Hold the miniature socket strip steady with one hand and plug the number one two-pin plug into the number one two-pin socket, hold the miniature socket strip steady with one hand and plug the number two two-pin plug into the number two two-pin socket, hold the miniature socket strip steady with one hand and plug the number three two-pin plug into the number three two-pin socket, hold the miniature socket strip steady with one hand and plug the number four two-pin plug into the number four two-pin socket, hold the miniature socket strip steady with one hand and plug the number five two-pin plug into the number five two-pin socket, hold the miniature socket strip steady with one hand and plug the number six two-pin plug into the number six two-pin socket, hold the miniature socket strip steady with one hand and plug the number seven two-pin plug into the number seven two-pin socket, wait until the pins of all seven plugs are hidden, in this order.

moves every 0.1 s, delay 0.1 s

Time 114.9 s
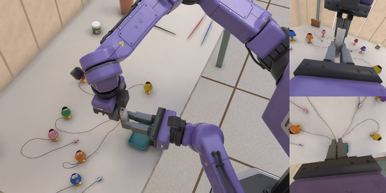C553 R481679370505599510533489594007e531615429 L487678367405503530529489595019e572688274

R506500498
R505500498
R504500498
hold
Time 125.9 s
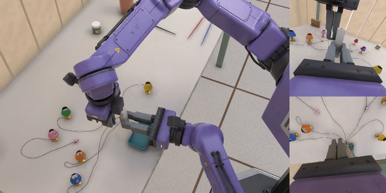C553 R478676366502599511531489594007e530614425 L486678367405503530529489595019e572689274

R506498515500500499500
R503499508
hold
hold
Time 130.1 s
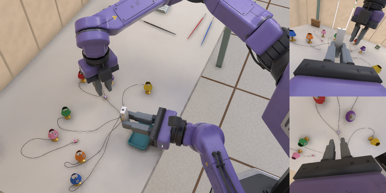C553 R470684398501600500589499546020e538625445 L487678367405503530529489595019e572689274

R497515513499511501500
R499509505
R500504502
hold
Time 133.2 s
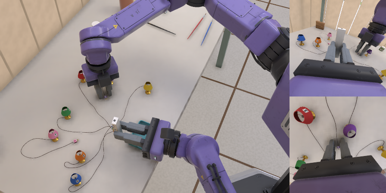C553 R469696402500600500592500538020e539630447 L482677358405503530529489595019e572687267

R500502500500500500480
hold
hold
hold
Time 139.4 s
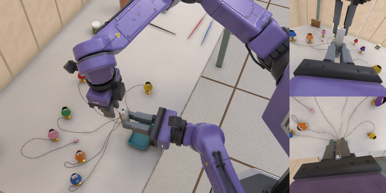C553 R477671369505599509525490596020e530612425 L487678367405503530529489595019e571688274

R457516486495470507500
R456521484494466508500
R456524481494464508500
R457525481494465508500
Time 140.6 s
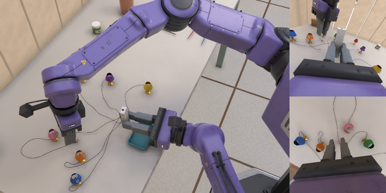C553 R449687358488599493453500588020e521623413 L487678367405503530529489595019e571688274

R500504501
R500508501500500501500
R500514501e500500500
R499517501e500498497
R499516501e500498496
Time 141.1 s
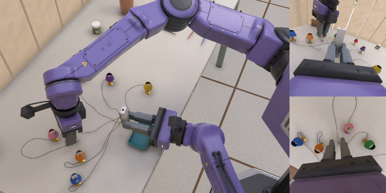C553 R449691358487599493453500589020e521624413 L487678367405503530529489595019e571688274

R500513501e499500497
R500509500
R501506500
hold
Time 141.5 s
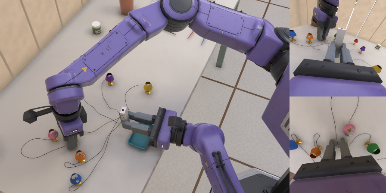C553 R449695358487599493453500588020e521624412 L487678367405503530529489595019e571688274

hold
hold
R500502500500500500480
hold
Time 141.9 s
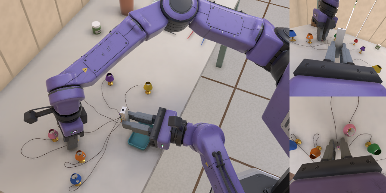C553 R449695358487599493453500589009e521624412 L487678367405503530529489595019e571688274

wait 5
R500501500
R500498500
R500492500
R503483500500502500500
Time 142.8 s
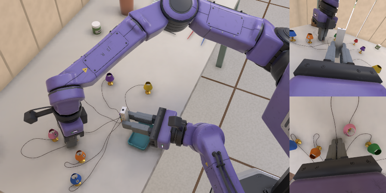C553 R449695358487599493453500588007e521624413 L487678367405503530529489595019e571688274

R508474501501507499500e504491505
R515468502502514499500
R523467503504523499500
R530467503505530499500e510482510
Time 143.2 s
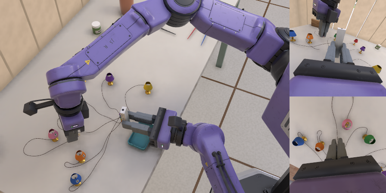C553 R453685359487599497466499594007e523619415 L487678367405503530529489595019e571688274

R535468504506535499500e510483509
R536469504506537499500
R537471504506536499500e509485506
R535476503505532498500e507489505
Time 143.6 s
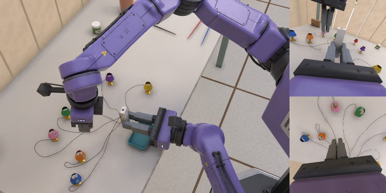C553 R465674360488599508507493599007e527613418 L487678367405503530529489595019e571688274

R532484501504525499500
R526494500503517499500
R518501499502509499500
R511503499500504499500
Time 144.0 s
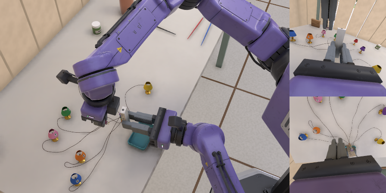C553 R474671360492599514530489595007e528611420 L487678367405503530529489595019e571688274

hold
hold
hold
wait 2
R503500505
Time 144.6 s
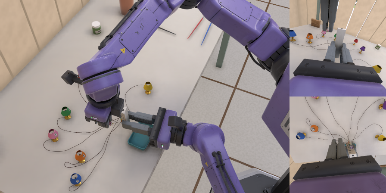C553 R475671360493599514531489594007e528612421 L487678367405503530529489595019e571688274

R506499511
R510498519500501499500
R511497524
R510498521
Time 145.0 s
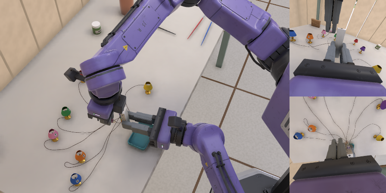C553 R478671365493599513532489594007e531612426 L487678367405503530529489595019e571688274

R507499515500501499500
R504499508
hold
hold
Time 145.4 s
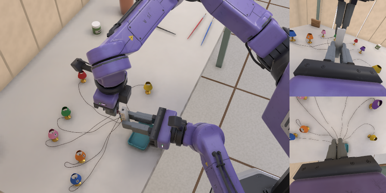C553 R480671369494599513532489594007e533612430 L487678367405503530529489595019e571688274

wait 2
R501500499
R502500499
R503500499
R504500499
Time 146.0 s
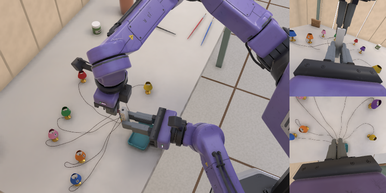C553 R480671369494599514532489594007e533612430 L487678367405503530529489595019e571688274

R505499499
R505499498
R505500498 L500500500
R506500498
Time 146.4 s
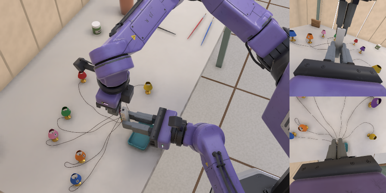C553 R481671369494599514532489594007e533612430 L487678367405503530529489595019e572688274

R505500498
R505499498
hold
hold
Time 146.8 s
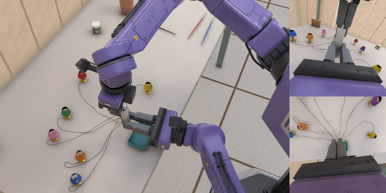C553 R483670369493599514532489594007e533612430 L487678367405503530529489595019e572688274

R502500499
hold
hold
R502500499500500499529
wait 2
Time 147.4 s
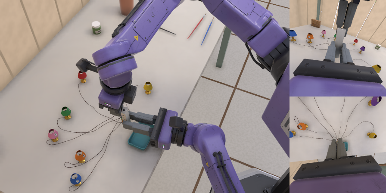C553 R483671368494599514532489594025e533612430 L487678367405503530529489595019e571688274

hold
R499498500
R496494501
R491488502497500499500
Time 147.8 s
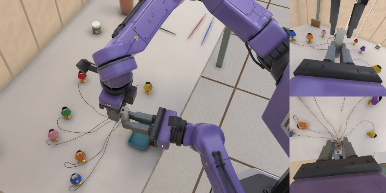C553 R483670368494599514532489594036e533612430 L487678367405503530529489595019e571688274

R487482504492501496500
R487478505485503492500 L498499500498503502500
R492476506477504487500 L495497501495507506500
R497477505471505483500 L491494501491512510500
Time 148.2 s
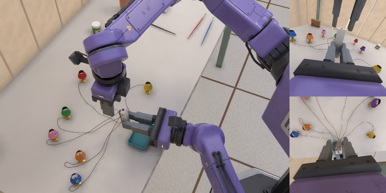C553 R479664370500600503533497594036e534613433 L487678367405503531531490595019e571688273

R501479505467505480500 L487490501488518515500
R502482505465505479500 L485489501485522518500
R503485505464506479500e505524521 L484488501483525520500e496485478
R503488505464506479500e507521519 L484488501482525520500e498490485
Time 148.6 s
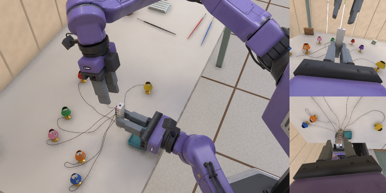C553 R479657371521591465541524588036e535622440 L482675367414492550549511586019e569683265

R502491506464506479500e507521517 L485488500482525520500
R502495507464506479500e506521515 L487490500483524518500
R501500508464506479500e505523514 L488493499485522517500
R500504506467506480500e504518510 L490496499487518514500
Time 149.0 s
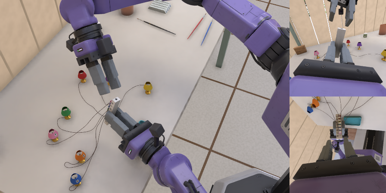C553 R480655373536561430556546569036e537629445 L477671368434487574565540564019e569684266

R500507503472505483500 L493498499491513511500
R499509499479503488500 L496498499494508507500
R500509496487502493500
R500507495 L499499499
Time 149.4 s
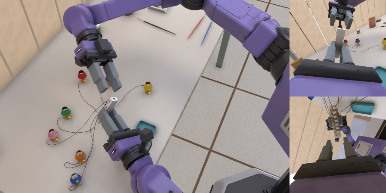C553 R480657374540528413568554549036e537634447 L475670368448489585568554549019e570685271

hold
hold
hold
hold
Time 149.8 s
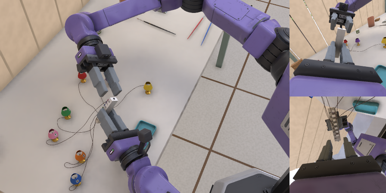C553 R480658373540525412569554547036e537634447 L474670368448489585568555549019e570685271

hold
R501501497
R502503494
R502506490
R503507489
R502506490501499500500
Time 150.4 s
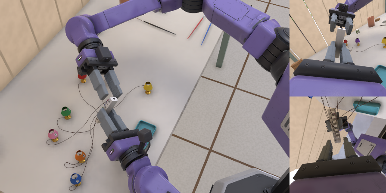C553 R480660370541525412569554547036e537634446 L474670368448489585568555549019e570685271

R502504493
R501502496
hold
hold
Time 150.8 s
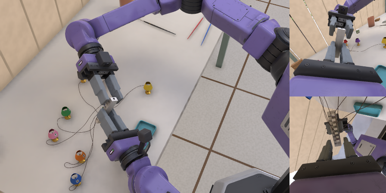C553 R481661369541526413569554548036e536634446 L474670368448489585568555549019e570685271

hold
R500500500500500500464
hold
hold
hold
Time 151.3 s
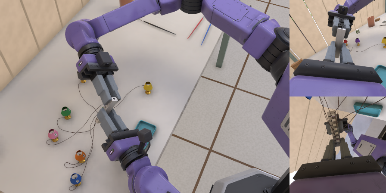C553 R481661369541526413569554548019e536634446 L474670368448489585568555549019e569685271

hold
hold
L501500500500500500517
hold
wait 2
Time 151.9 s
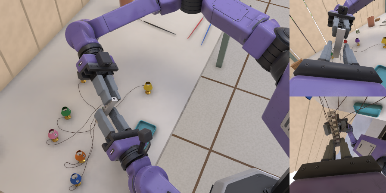C553 R481661369541526413569554548019e536634446 L475670368448489585568555549036e570685271

L500500499
L502500497
L505500491
R500499501 L510499484
R498500502502502500500 L515496475e510503471
R496502503505505499500 L521490466e513501461
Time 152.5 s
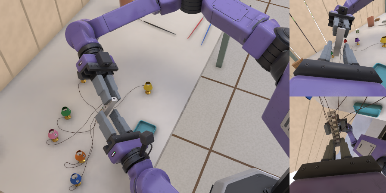C553 R481661369541526413569554548019e536634446 L477670364448489585568555549036e571686265

R494507502512509498500 L525485460e516496453
R493513500519515496500 L527481457
R492517497525520495500 L525481461
R493519496528523494500 L520485470
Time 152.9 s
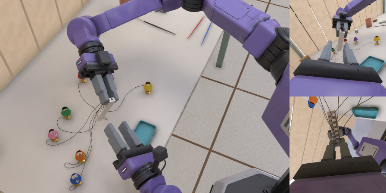C553 R479664369532538413576544547019e539633449 L484665351448489585568555549036e577683248

R493520496529524493500 L513490481
R493520496530524493500 L506494491
R493520497531525493500
R494519497531525493500 L500499499
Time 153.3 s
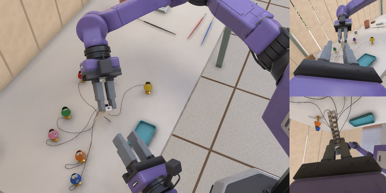C553 R476671368513564425591522535019e542629450 L489662344448489585568555549036e579681243

R495519498531525493500e494485489
R496519499531524493500e489484483
R496519499531524493500
R496518499530524494500e483477470
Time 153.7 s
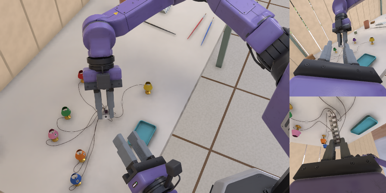C553 R475678367502587451599505513019e539623445 L489662344448489585568555549036e579681243

R497517499531525494500e480479464
R498516500531525493500e479481459
R498516500530524493500e477487455
R499516500529523494500e477494454
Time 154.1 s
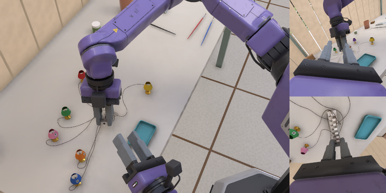C553 R473684367500599485599497484019e532617432 L489662344448489585568555549036e579681243

R500517499525520495500e480501459
R501519499519515496500e483506467
R501519500512510497500e488509479
R501518500e492512491
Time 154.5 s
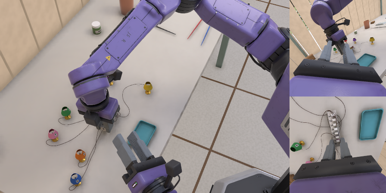C553 R473690367507599512592499461019e525618420 L489662344448489585568554549036e579681243

R500514500e495511498
R500509500
R500504500
hold
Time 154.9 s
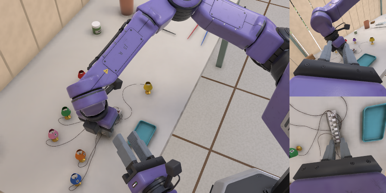C553 R473694367508599515591499459019e524621419 L489662344448489585568555549036e579681243

hold
hold
R500501500500500500517 L502499498
L504497494
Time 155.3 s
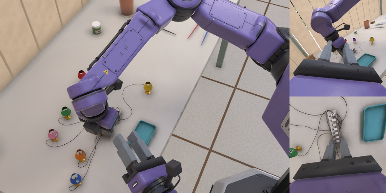C553 R473694367508598516591499459034e524621419 L489662344448489585568555549036e579681243

R500497500 L507494488
R500491499 L510491484
R500479498 L512490482
R502467497 L512490481
